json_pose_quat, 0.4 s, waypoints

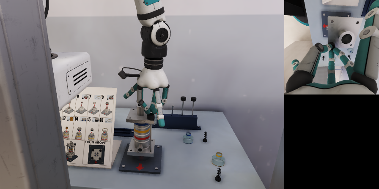R 340 -239 228, 6 5 -100, 61 -79 -1, 6, tips 0 -10 147, 111 -36 131, 8 9 147, -7 9 147, -112 -36 130. Base. Camera -326 -287 520, 94 11 -34, 11 -99 -1
{"arm": {"position": [0.340, -0.239, 0.228], "rotation": [0.016, -0.946, -0.323, -0.036], "gripper": 0.006, "thumb": [0.000, -0.010, 0.147], "index": [0.111, -0.036, 0.131], "middle": [0.008, 0.009, 0.147], "ring": [-0.007, 0.009, 0.147], "little": [-0.112, -0.036, 0.130]}, "base": [0.000, 0.000, 0.000]}

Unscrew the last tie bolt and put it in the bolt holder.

{"arm": {"position": [0.341, -0.240, 0.227], "rotation": [0.032, -0.994, 0.105, -0.024], "index": [0.113, -0.036, 0.129], "middle": [0.007, 0.009, 0.147], "little": [-0.113, -0.037, 0.129]}}
